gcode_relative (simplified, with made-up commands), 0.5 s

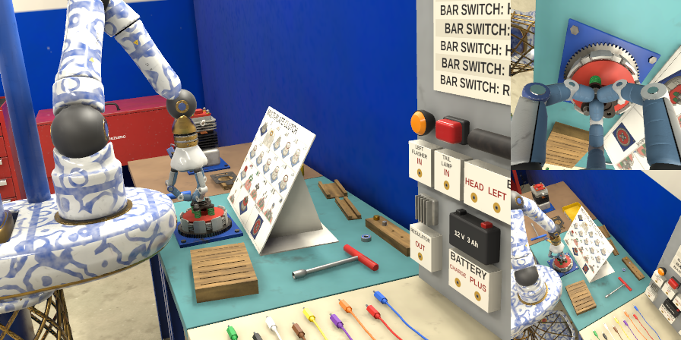R 300 204 882, 1 0 -100, 99 -17 1, 5, tips 0 -11 131, 9 5 130, -9 6 130. Base. Camera 104 -1188 1355, 24 93 -28, 96 -28 -9

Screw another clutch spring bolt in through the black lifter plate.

G91 G1 X0.3 Y0.9 Z-0.1 A0.4 B0.0 C-56.4 S0.0
